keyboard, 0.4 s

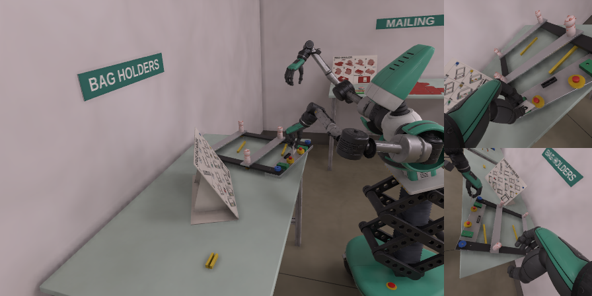R 406 398 1853, 0 100 -1, -87 -1 -49, 45, tips 15 17 124, 21 76 125, 4 76 125, -13 77 122, -28 79 109. L 311 621 1438, 0 100 -1, 86 -1 -52, 0, tips 16 -39 125, 24 -54 125, 8 -53 126, -10 -43 56, -22 -42 51. Base. Camera 753, -3 39 92, 100 8 0

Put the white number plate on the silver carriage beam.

L> a9 f21 w87 e1
